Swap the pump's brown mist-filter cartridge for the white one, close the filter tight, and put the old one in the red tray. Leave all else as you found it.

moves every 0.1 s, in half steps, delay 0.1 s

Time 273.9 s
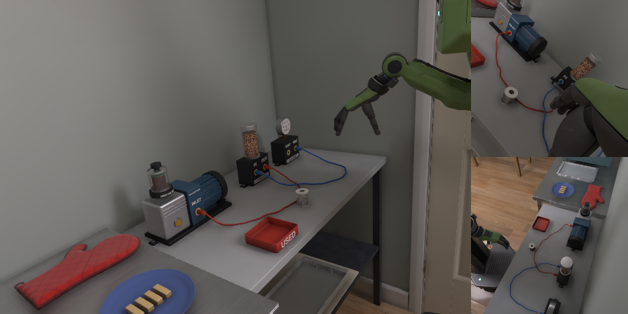C518 R587582525500600501408500539096t515488623i521606624m504606625r487607622e672563494

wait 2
Ri501500500r500489501
Ri502500500m501500500r500458494
Rm502500500r502436467
Rm502500500r503448447
Ri501500500r502476456
Rr501496478
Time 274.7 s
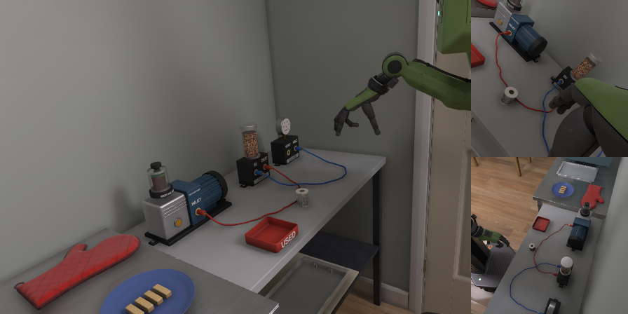C518 R587582525500600501408500539096t515488623i523606624m506606625r489543592e672563494

Rr500499493
Rt500501500i500499500m500499500r500500495
R484486525503502501500t500509501i500488501m500491500
R461466561511508503500t500511501i500485501m500488500
R444454587514512504500t500515501i500487500m500488500
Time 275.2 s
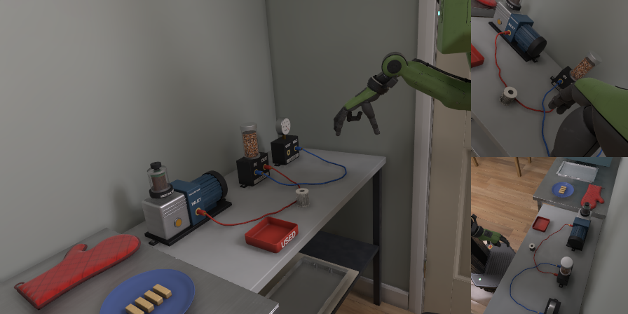C518 R586581526500600502408499540096t515490623i524602625m506604625r490540567e671564496

R439454595514514501500t500512500i500489500m500488500
R437454596512516497500t500513500i500488500m500488500
R437456596511516496500t500512500i500494500m500488500
R454466573508512498500t500506500i500495500m500495500
R482484533504506500500t500504500i500497500m500495500
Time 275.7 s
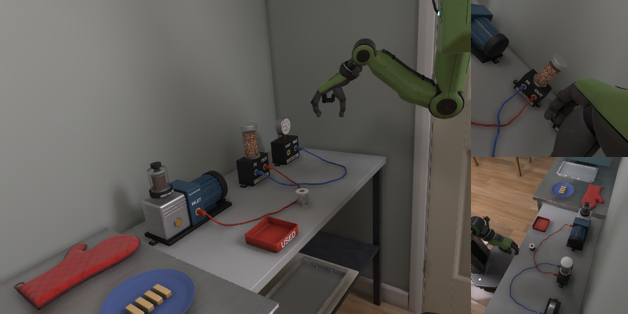C518 R570569552502599513414495551057t515511624i524581625m506584625r490540566e649565523

R500496507t500503500
Rt501519497i499490499m500489498r500500498
Rt500507499i500496499m500496499r500500499
Rt500497500i500501500m500501500
Rr500500501
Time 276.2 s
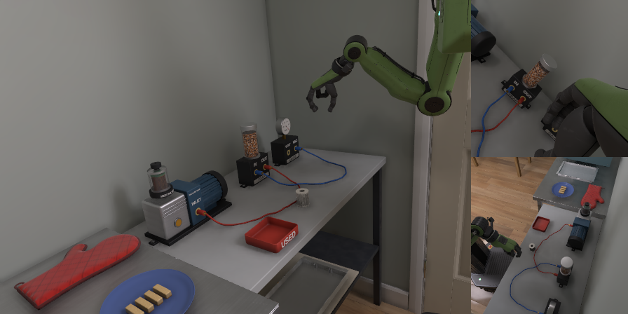C518 R568567556502599515415494553033t516525623i523573625m506574624r490540565e646564527

R500502500
hold
hold
hold
hold
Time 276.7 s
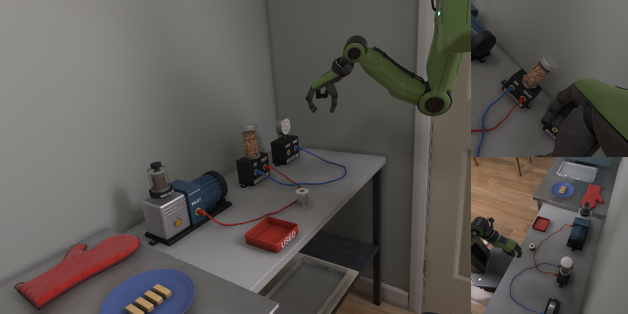C518 R567568556502599515415494553048t515515624i523578625m506579625r490540566e646564527

B501500503
B504500512
B508500525
R495500499 B511500538
B514501548
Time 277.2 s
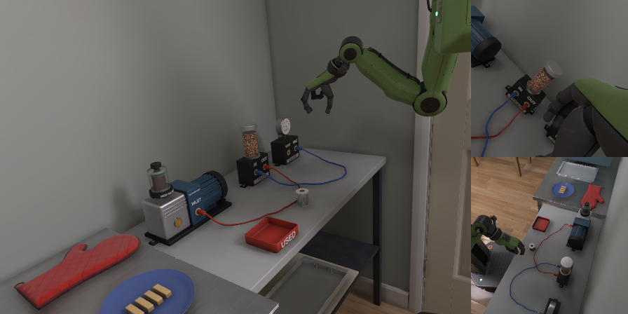C518 R561567553501599515413494549048t515515624i523578625m506579625r490540566e642564528

B518501557
B521501564
R497500499 B522501571
B523502575
B524502577
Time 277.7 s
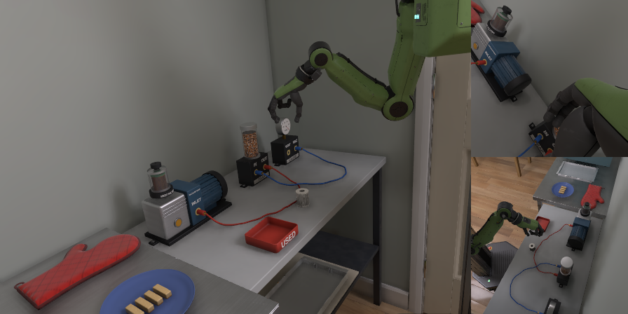C518 R530568533498599515404494527048t515515624i523578625m506579625r490540566e617564527

R501500497500500500500 B524502577
B523502574
B522502570
B520502564
B518501557
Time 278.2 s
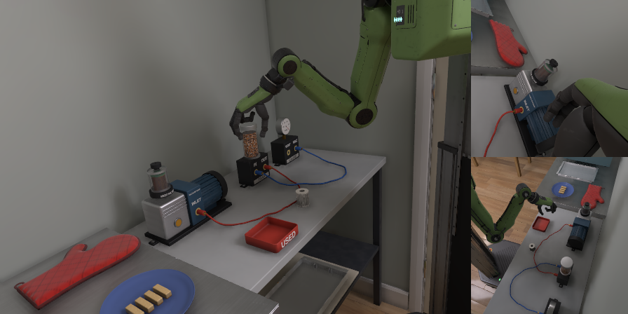C518 R501568500494599514400494499048t515515624i523578625m506579625r490540566e586564519

B515501548
B512501537
B508501526
B504501514
R502498503
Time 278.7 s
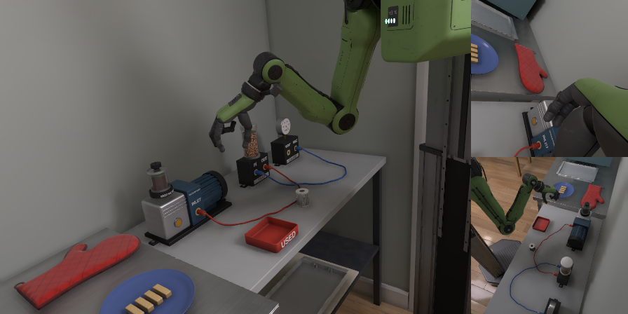C518 R490568480492599513401494485048t515515624i523578625m506579625r490540566e569564510

hold
R503500501500500500500
hold
hold
hold
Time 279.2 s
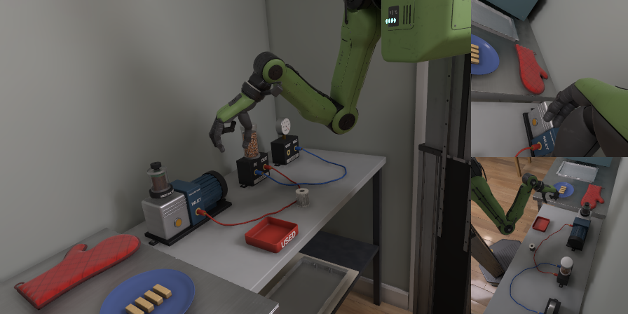C518 R490568480492599513401494484048t515515624i523578625m506579625r490540566e568564510

hold
B500500500
R500510500e500510500
R500526500e500526500
R500540500e500538500
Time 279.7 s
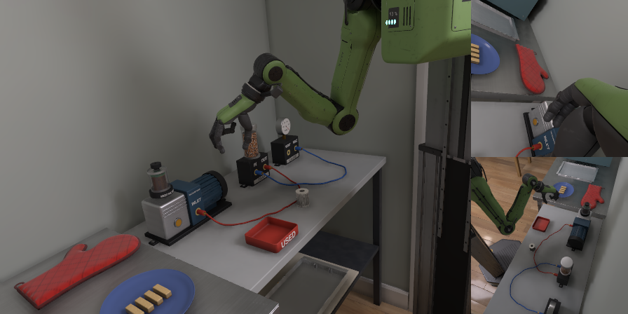C518 R490569480492599513401494484048t515515624i523578625m506579625r490540566e568564510

R500542500e500542500
R500536500e497540499
R499522498e497526499
hold
hold
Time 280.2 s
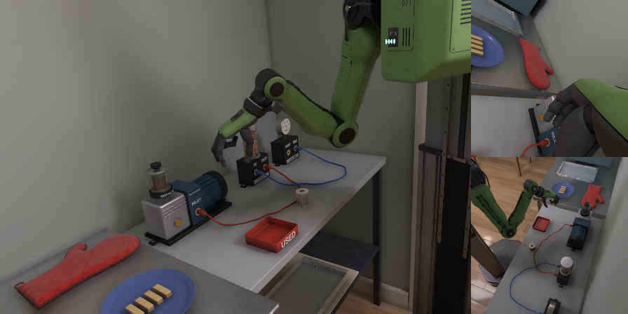C518 R490578480492599513401494484048t515515624i523578625m506579625r490540566e568574510

hold
hold
R450478510505510493500
R397456522507518489500
R371448528506524490500
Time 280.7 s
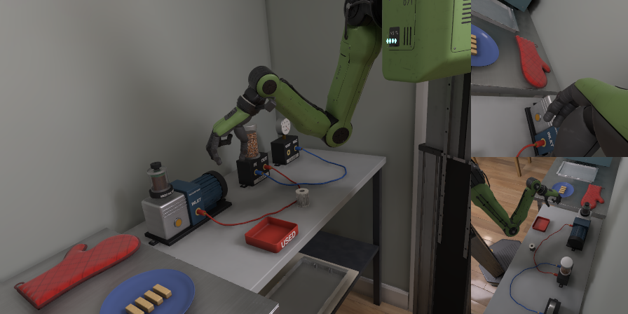C518 R483575482496599515401497489048t515515624i523578625m506579625r490540566e563573509

R370456531499528491500
R373464536494532497500
R376474541489534502500
R379486546487536505500
R387498549484534509500
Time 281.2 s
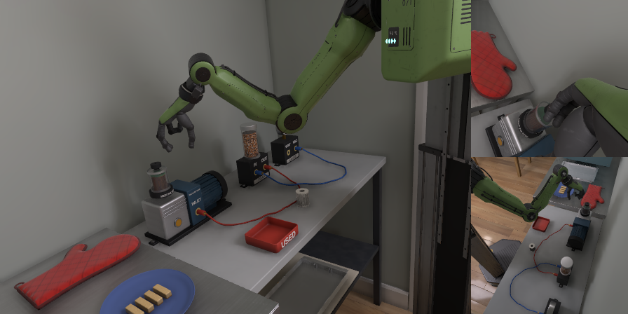C518 R449565491505599510401503517048t515515624i523578625m506579625r490540566e531557505

R407506547487530510500
R432510539489524509500
R463506524493514508500
hold
R501502502
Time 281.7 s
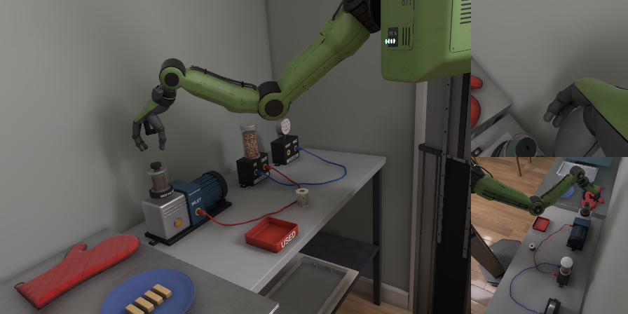C518 R430566500500600499407500537048t515515624i523578625m506579625r490540566e520546505

hold
hold
hold
R502522496487518510500
R503542494472538519500
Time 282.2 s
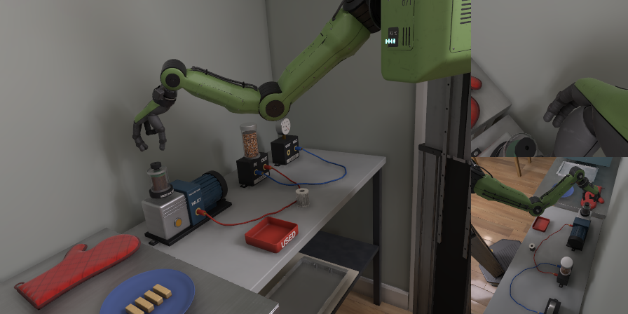C518 R430567500499600499408499538048t515515624i523578625m506579625r490540566e521546506

R504548495466542522500
R504542500470538520500
R505536501474530515500
R504528502479522512500
R503516501488512507500
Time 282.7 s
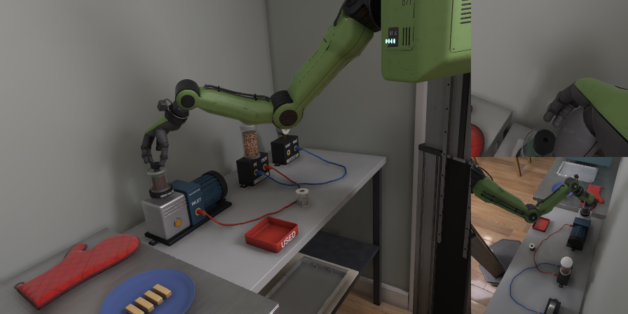C518 R431578499478594476426499567048t515515624i523578625m506579625r490540566e529554509

R500504500497504502500
R500500500
hold
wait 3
R502498499
hold
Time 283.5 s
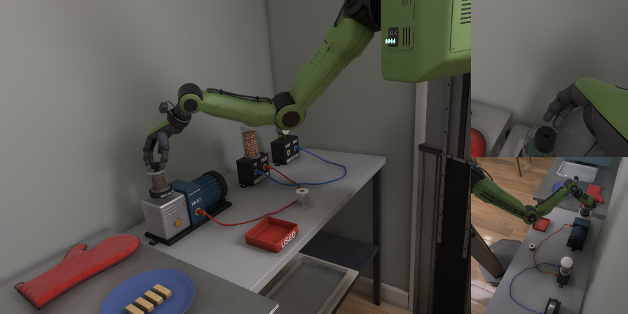C518 R431579499475593474428500570048t515515624i523578625m506579625r490540566e531556510

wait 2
Rt500509500i500492500m500492500
Rt500512500i500488500m500488500
Rt500512500i500488500m500488500
Rt500501500i500501500m500499499
Rt500504499i500501500m500497498r500500499
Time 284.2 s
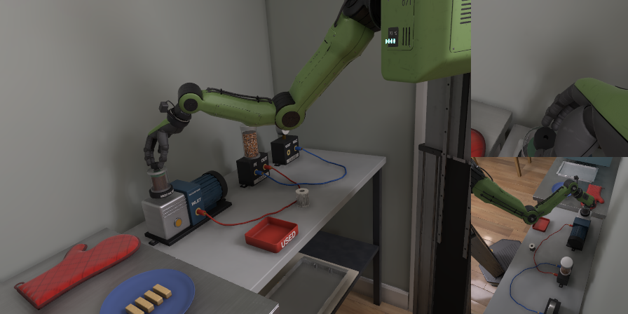C518 R431579499475593474428500570032t515524624i523567625m506573626r490540566e531556510

Rt500506498i500501499r500501498
R498500497508492493500t500505499r500500497
R494500497521476484500t500506499i500497500m500496500r500500498
R493498495529462479500t500506499i500496500m500496500
R493498495532456479500t500508498m500496499r500501499
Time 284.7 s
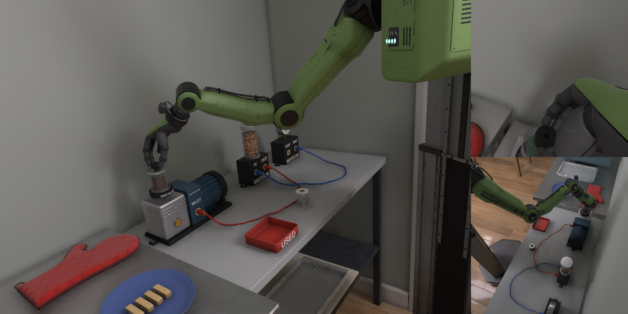C518 R431579498482596479423500564029t516525624i523568625m506570624r490540563e529554509

R495498496531454482500t500510498i499495499m500496499
R497498495531452487500t500511498i499494499m500496499
R497500495532450491500t499512497m500496499r500500499
R497500495531452494500t499513497i499493499m500495499
R500500496532452495500t499515496i499492498m500494498
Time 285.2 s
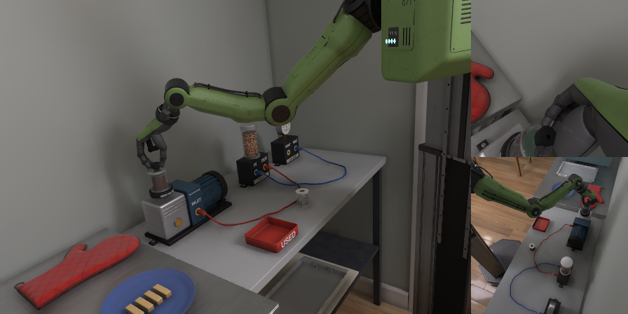C518 R431579498501600505403500525025t517526624i523566625m506567624r490541562e524550504

R501502495531452498500t499517496r500500499
R500502496525462499500t499518495i499491497m500493497
R499502498513480502500
Rt499520494i499490497m500492497
R498500501500500500500t499521494m500491497r500500499
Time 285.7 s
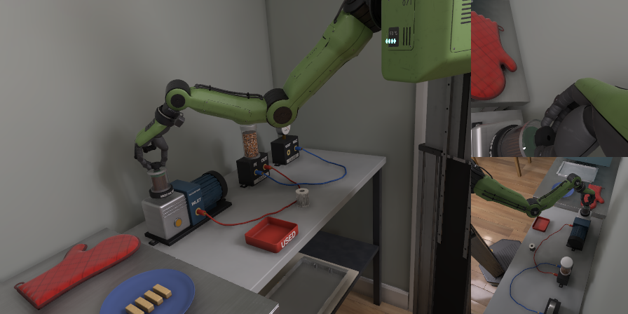C518 R431579498497596528401500490024t517527624i524566625m506567625r490541561e525551503

Rt499522493
Rt500523492i498489497m500490496
Rt500512497i499495499m500495498
Rt501500500i500500501m500501500r500500501
Rt500498500i500502500m500502500
Rt500498500i500503500m500503500
Rt500497500i500504500m500504500
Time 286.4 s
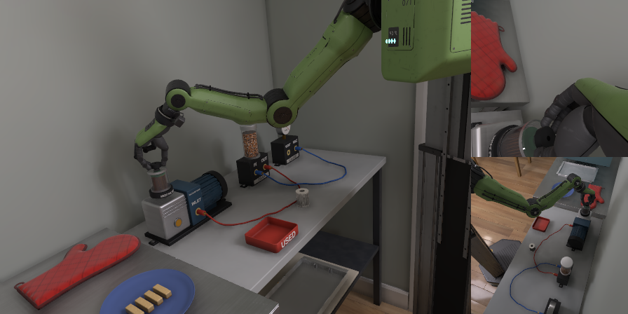C518 R431579498497596528401500490028t517524624i524567625m506568625r490541561e525551503

Rt499493500i500508500m500508500r500500501
Rt499490500i500509500m500509500r500499503
Rt499493500r500499504
Ri500504500
Rr500500502
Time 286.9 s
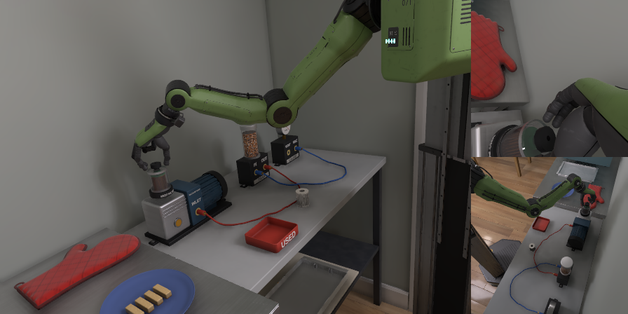C518 R431579498497596528401500490047t515515624i524577625m506578625r490540564e525551503

R499500503491512501500
R495500507477536504500
R495498512466552506500
R496498514464558505500
R492500518473546502500
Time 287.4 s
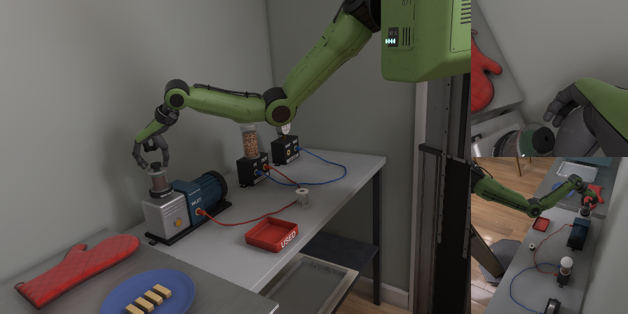C518 R430579499500599510402498518048t515515624i524578625m506578625r490540566e524550504

R482502529489524502500
R472502532
R464500525t500502500
R459500509500498500500t500507500
R461500488496496500500t503510500
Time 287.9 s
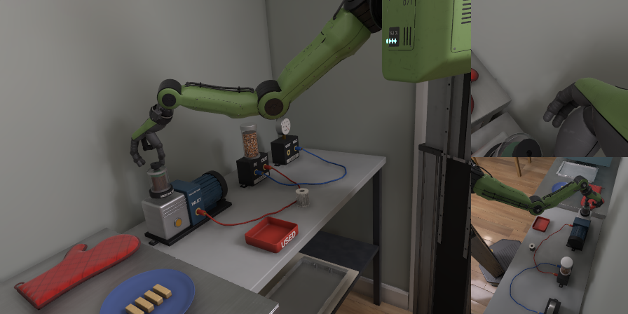C518 R424580505500600502406499534055t511508624i524578625m506578625r490540566e520545505

R472500468494496501500t506510500
R491500457494496501500t509507500
R513498458t513502501
R535500468t510495501
R544502493502502499500t505492501
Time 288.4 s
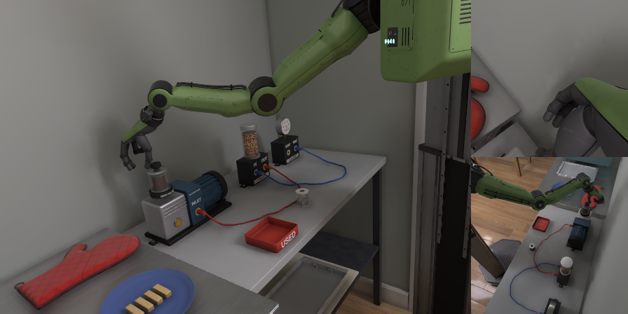C518 R420579497500600498405500531039t517524623i524578625m506578625r490540566e516541501

R541502516504502500500t501492501
R524500530505502501500t497494501
R508500537506502499500t493495500
R488500539506502499500t491499500
R470500531t490504500
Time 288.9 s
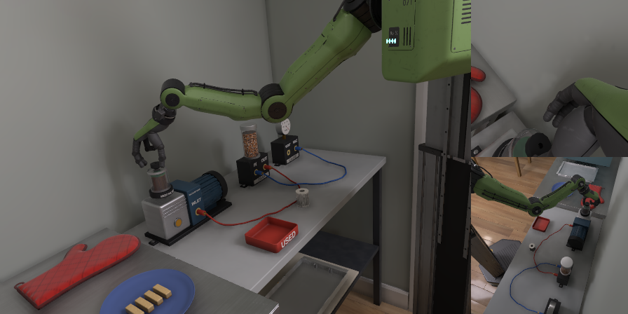C518 R427579502500600502406499533055t521508625i524578625m506578625r490540566e522548505

R458500510498500501500t493508500
R459500484496498500500t497510500
R471500466494496501500t501510500
R491498457494496501500t507508500
R512500456t511503500
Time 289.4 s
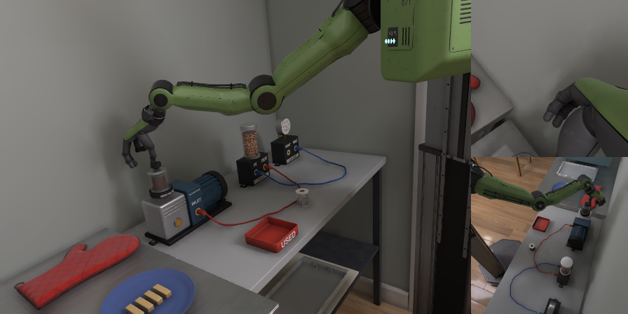C518 R419579502500600499405500532043t505520623i524578625m506578625r490540566e516540503

R534502467t511495501
R544504489502500499500t509489502
R543504515504502500500t504486502
R529502534506504499500t499486501
R510502542506504499500t494489501
